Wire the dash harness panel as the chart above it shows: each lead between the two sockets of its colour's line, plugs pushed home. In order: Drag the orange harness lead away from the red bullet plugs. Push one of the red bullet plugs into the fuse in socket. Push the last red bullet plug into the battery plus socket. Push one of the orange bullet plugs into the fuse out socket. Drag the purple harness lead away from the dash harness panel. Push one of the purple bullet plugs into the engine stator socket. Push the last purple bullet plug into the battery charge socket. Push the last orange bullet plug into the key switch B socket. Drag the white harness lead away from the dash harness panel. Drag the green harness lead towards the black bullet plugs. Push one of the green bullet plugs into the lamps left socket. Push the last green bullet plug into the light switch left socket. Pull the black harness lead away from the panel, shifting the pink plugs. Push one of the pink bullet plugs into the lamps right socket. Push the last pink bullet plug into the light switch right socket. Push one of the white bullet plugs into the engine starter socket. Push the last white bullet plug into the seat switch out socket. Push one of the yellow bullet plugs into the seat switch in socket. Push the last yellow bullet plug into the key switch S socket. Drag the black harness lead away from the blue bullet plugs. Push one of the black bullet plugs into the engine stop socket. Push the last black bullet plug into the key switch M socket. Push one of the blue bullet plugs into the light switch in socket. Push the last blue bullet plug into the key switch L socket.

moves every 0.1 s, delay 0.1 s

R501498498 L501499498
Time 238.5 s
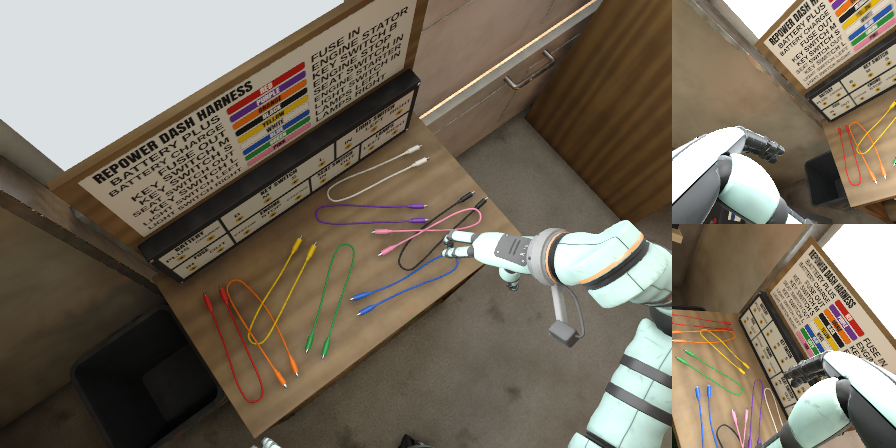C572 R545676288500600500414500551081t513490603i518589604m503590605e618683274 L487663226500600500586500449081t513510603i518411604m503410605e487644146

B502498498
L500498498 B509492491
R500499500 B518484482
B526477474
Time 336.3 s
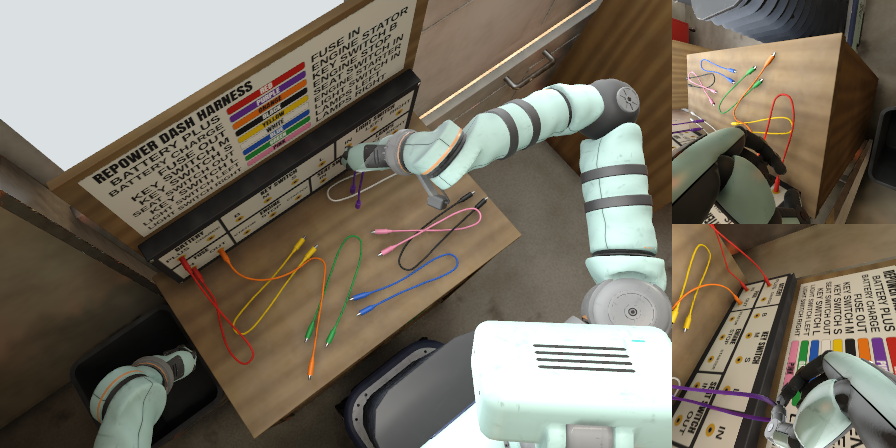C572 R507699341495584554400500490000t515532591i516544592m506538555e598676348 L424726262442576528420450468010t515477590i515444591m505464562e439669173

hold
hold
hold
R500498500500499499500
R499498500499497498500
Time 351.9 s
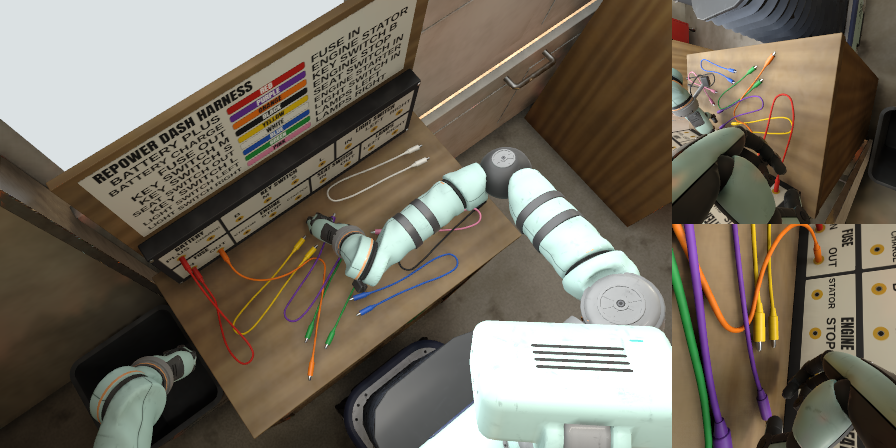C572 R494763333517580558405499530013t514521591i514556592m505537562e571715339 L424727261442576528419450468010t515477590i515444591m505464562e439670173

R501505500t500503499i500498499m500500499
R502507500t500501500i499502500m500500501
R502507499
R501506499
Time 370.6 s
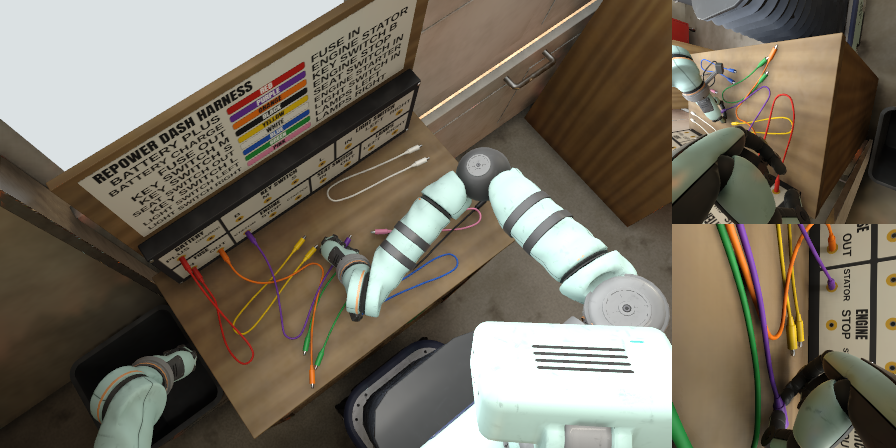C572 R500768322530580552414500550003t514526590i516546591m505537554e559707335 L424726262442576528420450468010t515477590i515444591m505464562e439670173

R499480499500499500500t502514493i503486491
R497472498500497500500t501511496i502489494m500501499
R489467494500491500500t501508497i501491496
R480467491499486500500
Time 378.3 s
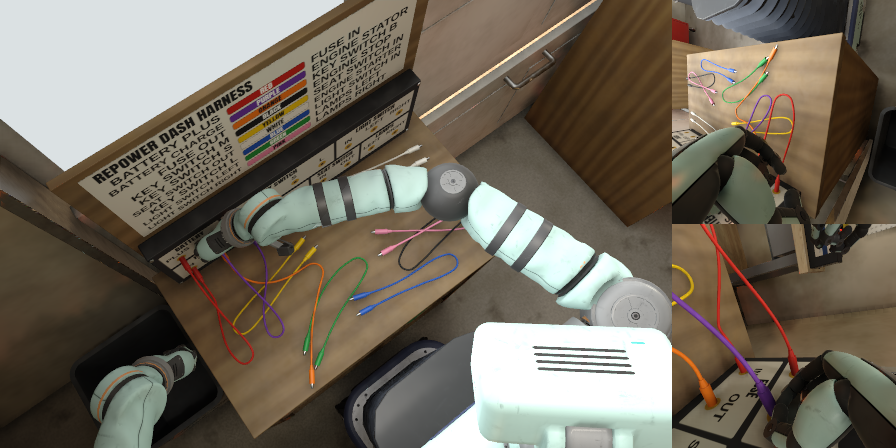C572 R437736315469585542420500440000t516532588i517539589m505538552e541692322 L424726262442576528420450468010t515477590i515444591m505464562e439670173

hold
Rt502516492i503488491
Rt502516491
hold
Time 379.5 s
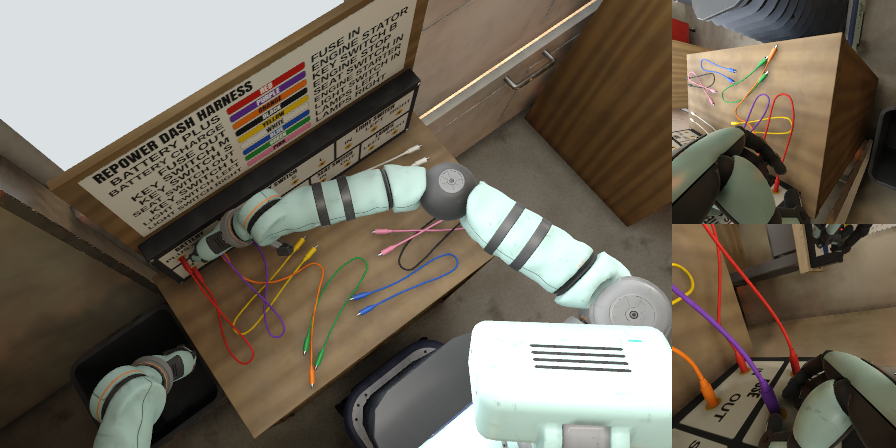C572 R437737315469585542420501440011t514523591i515555591m506537559e541692322 L423727262442576528419450468010t515477590i515444591m505464562e439670173

hold
hold
hold
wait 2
R504500498
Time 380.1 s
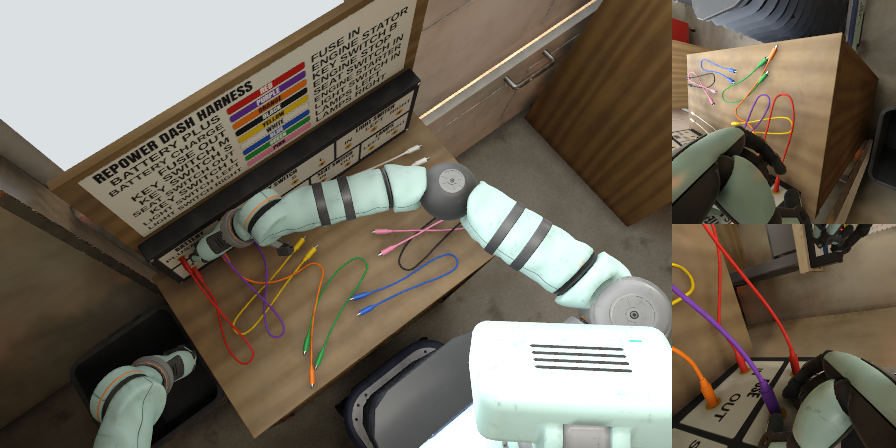C572 R437737315469585542420501440011t514523590i515556591m506537562e541692322 L424726262442576528419450468010t515477590i515444591m505464562e439670173

R506501496
R507501496500501501500
R507501495
R507501495
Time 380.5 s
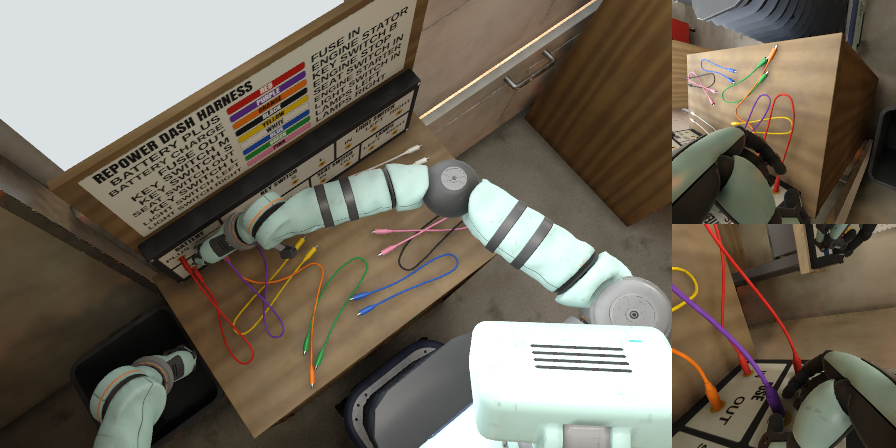C572 R439738314468585543420500440011t514523590i515556591m506537562e542692323 L424726262442576528419450468010t515477590i515444591m505464562e439670173

R506501496
R504500498500501499500
hold
R502498499500500500500
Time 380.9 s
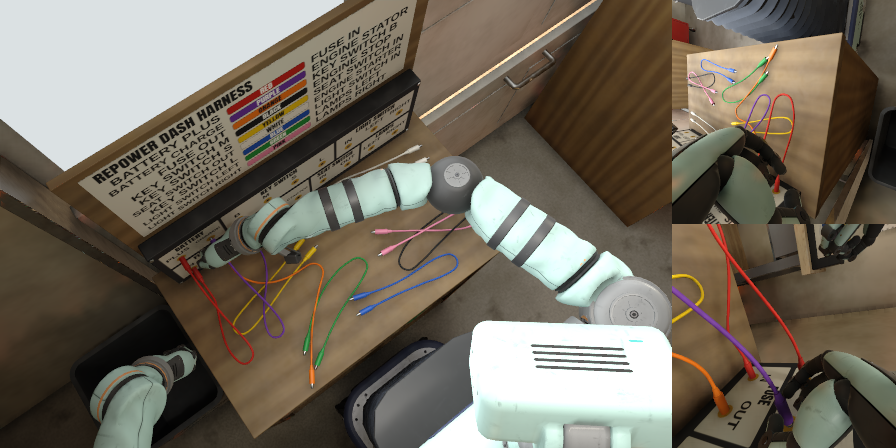C572 R441739312469585543419500441011t514523590i515556591m506537562e543692324 L424726262442576528419450468010t515477590i515444591m505464562e439670173

hold
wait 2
R501498500
hold
hold
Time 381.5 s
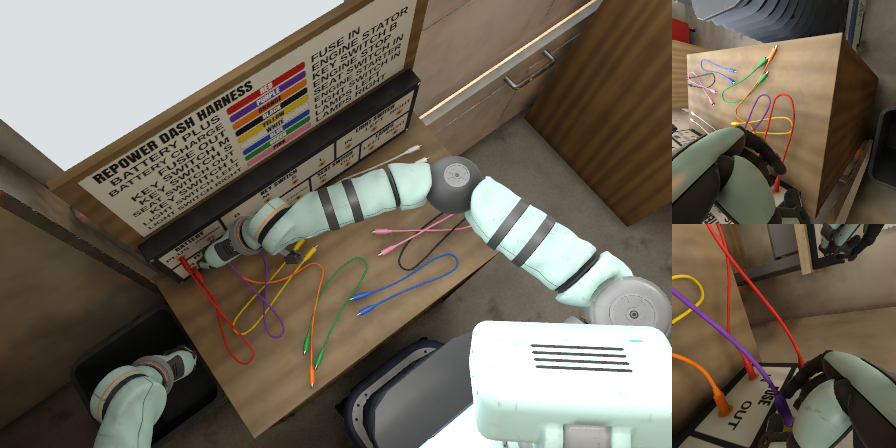C572 R440739312469585543419500441011t514523590i515556591m506537562e543692324 L424726262442576528420450468010t515477590i515444591m505464562e439670173

hold
Rt500505500i500495500
hold
hold
Ri500495500
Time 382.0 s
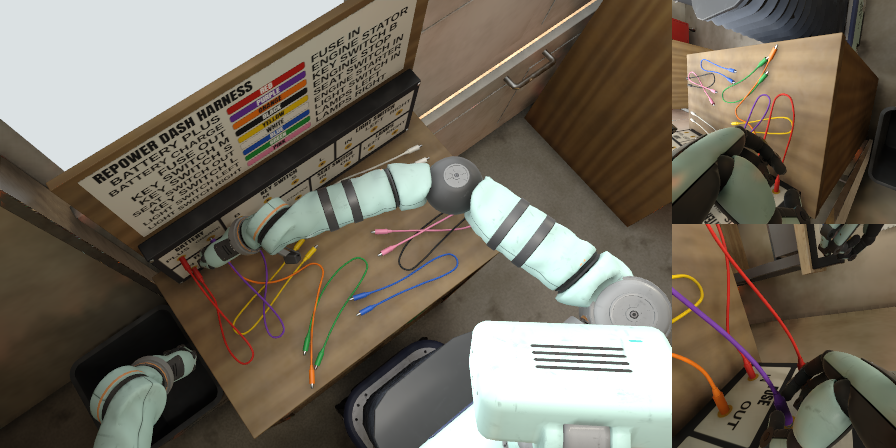C572 R440739312469585543419500441005t514527591i515552592m506537562e543692324 L424726262442576528420450468010t515477590i515444591m505464562e439670173

Ri500495500
Rt500501500
Rt500502500i500501500
Rt501502498i501497498
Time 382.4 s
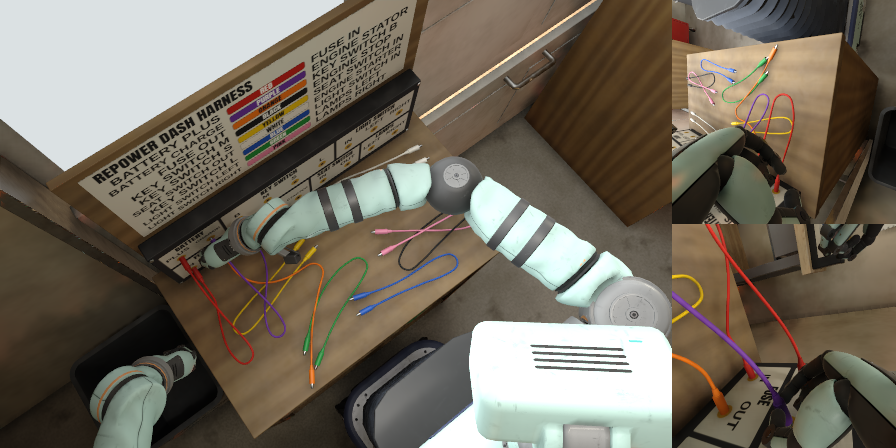C572 R440739312469585543419500441003t514528591i515549592m506537562e543692324 L424727262442576528419450468010t515477590i515444591m505464562e439670173

Rt501508495i502490494m500500498
Rt502514491i503484490m500500497
Rt502515492i503484490
Rt502516491i504483489m500500497
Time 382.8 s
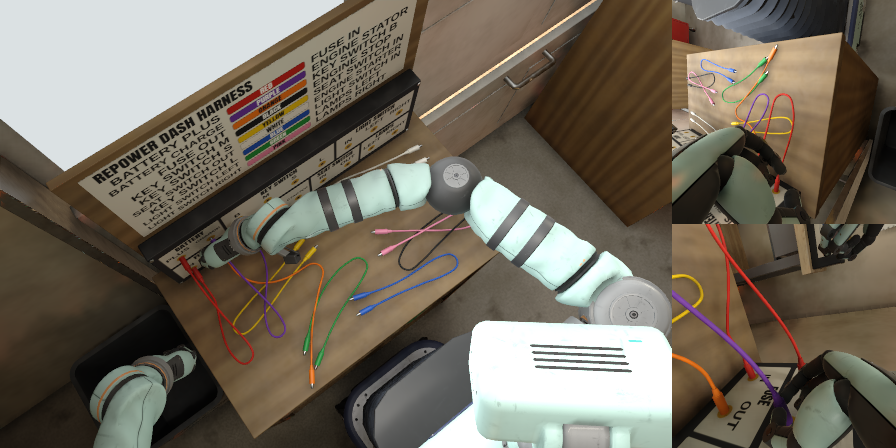C572 R440739312469585543419500441001t515529590i516548591m506537560e543692324 L424727262442576528419450468010t515477590i515444591m505464562e439670173

hold
Rm500500497
hold
R501497500
R501496502m500500498
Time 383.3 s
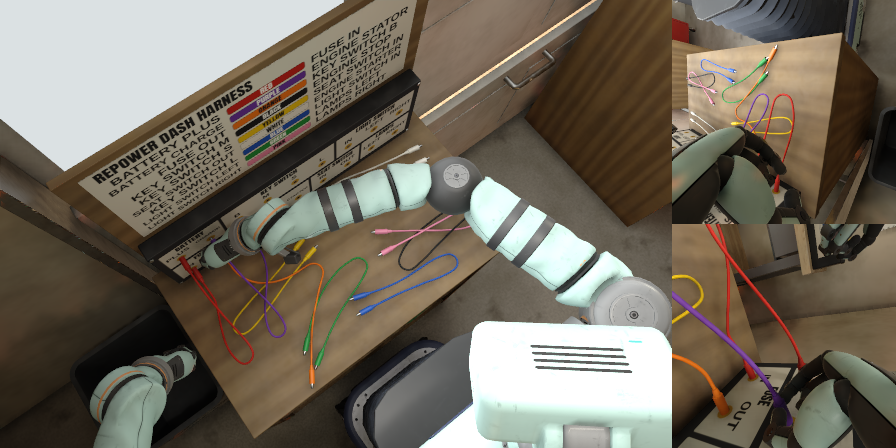C572 R440739312469585543419500441001t514529590i515548592m506537557e543692324 L424726262442576528420450468010t515477590i515444591m505464562e439670173

R500496503
R500496504
R500496505m500500498
R500497506
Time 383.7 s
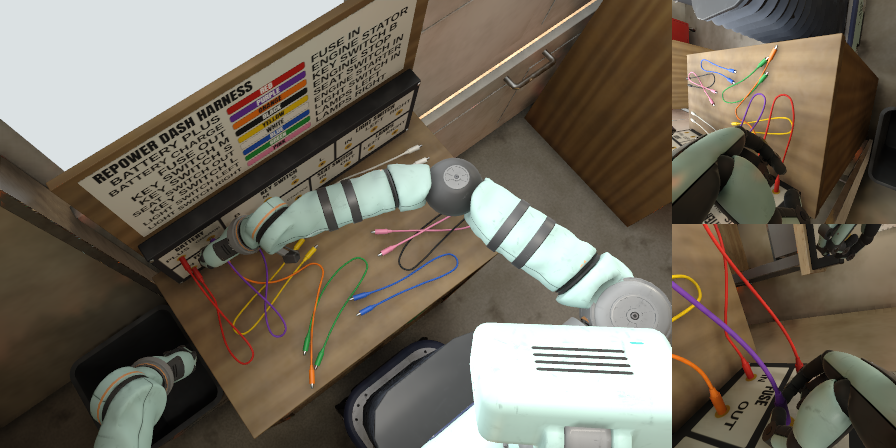C572 R440738312469585543420501441000t515529590i515548592m506537555e543692324 L424726261442576528420450468010t515477590i515444591m505464562e439670173

R499498507
R499498507
R499498507
hold
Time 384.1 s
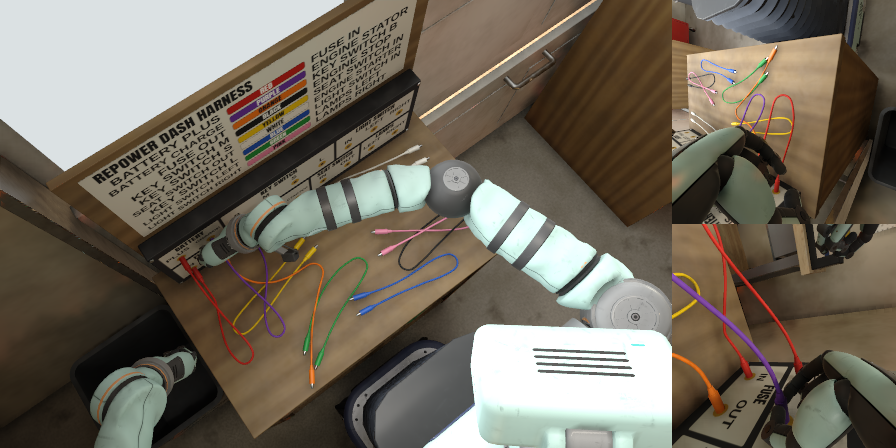C572 R439738313469585543420500440000t517530589i515548592m506537553e542692323 L424726261442576528420450468010t515477590i515444591m505464562e439670173

hold
hold
Rt499515492i504483488m500501499
R501499506
R502500506
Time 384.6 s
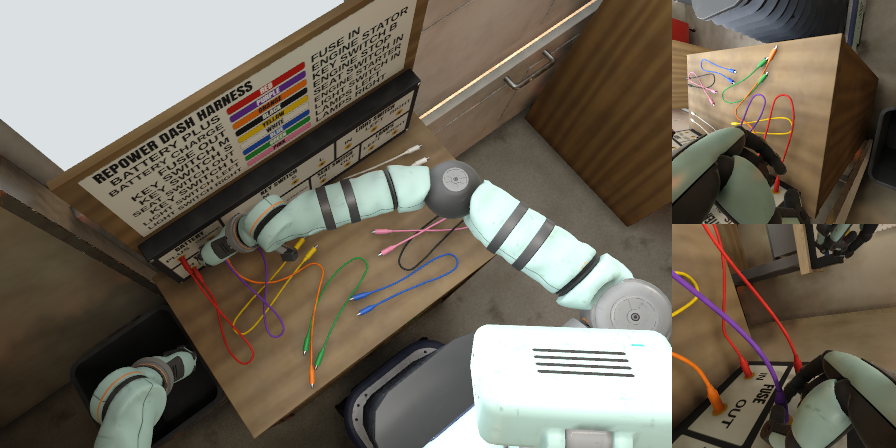C572 R439738313469585543420500440000t517530589i515548592m506537553e542692323 L424726261442576528420450468010t515477590i515444591m505464562e439670173

hold
R501500507
hold
R500499508
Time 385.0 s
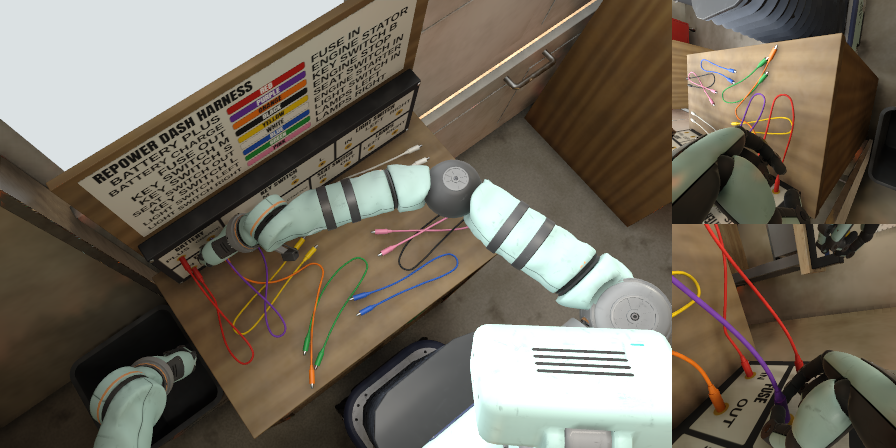C572 R439738313469585543420500440001t517530589i515548592m506538552e542693323 L424726261442576528420450468010t515477590i515444591m505464562e439670174

R499499508
hold
R501498505t499514493i504483487
hold
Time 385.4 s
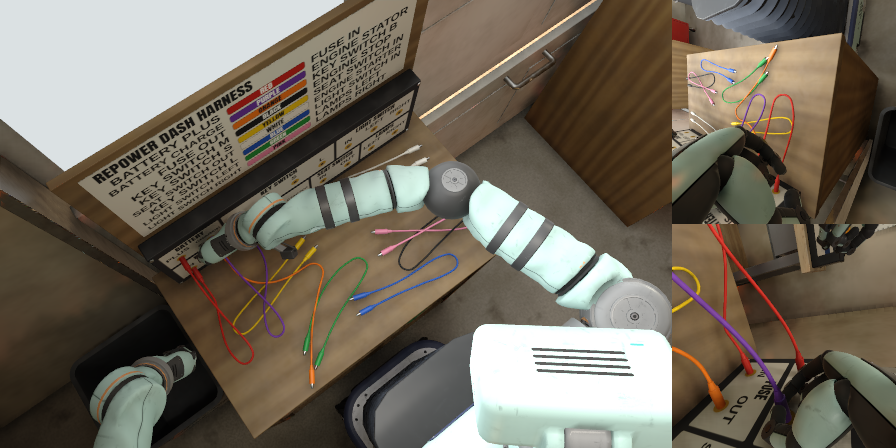C572 R439738314469585543420500440000t516530589i515548592m506538552e542693323 L424726261442576528420450468010t515477590i515444591m505464562e439670174

hold
hold
R503498503t499507497i502490494 L502498501499499500500
R504498502t501500500i500499500 L503498501499496500500
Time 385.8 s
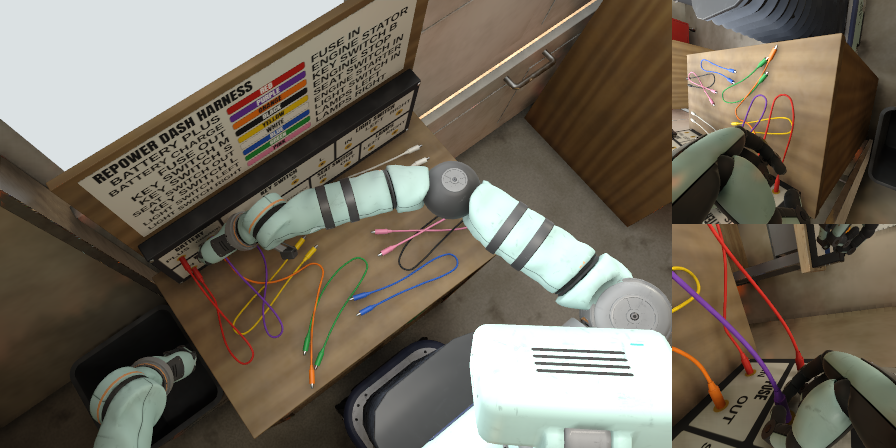C572 R439738314469585543420500441000t516530589i515548592m506538552e542693323 L424726261442576528420450468010t515477590i515444591m505464562e439670173

Rt501499500i500501500 L506499501499492500500
R503497501t500498500i499501500 L509500500498488500500
R505495498t500497500i500501499 L511502499497483500500
R508491495t500496500i500502499 L512503499497478499500
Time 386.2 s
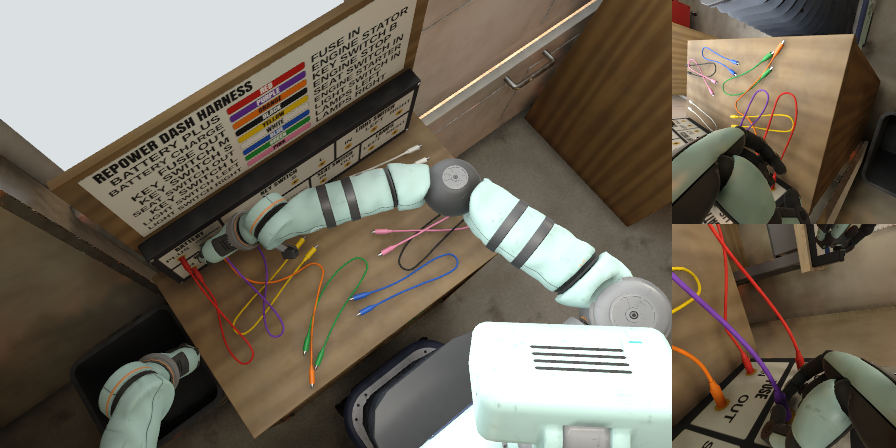C572 R439738314469585543419500441003t517529589i515551593m506538552e543692324 L425727261439577519424450460010t515477590i515444591m505464562e438670175

R515484491500499500500t499495501i500506498m500499504e507486509 L514504499497477499500
R524479490500498499500m500498506 L515504499498477500500
R539481499501495496500t498497501i499503499m500499507 L516504499498476500500
R552485511502493493500i499500500m500500505 L517505499499476500500e495499517
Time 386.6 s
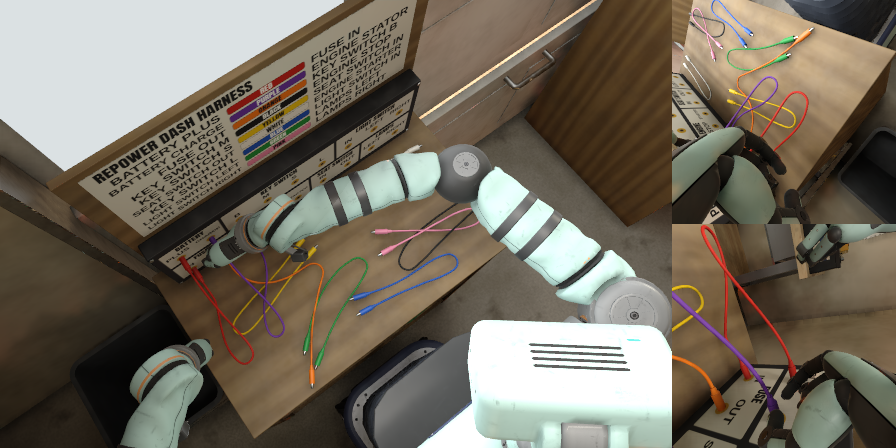C572 R445733311469585543420501440009t516524590i515556591m506537555e547687328 L430729260437578495441448438010t515477590i515444591m505464562e436671179

R558491521502492492500m500500504 L517505500500477500500e495500516
R560496526502492492500 L518505500500477500500e495502519
R560498527502493492500 L518506499500476501500
R559498528501493492500m500500501 L518505498501476502500
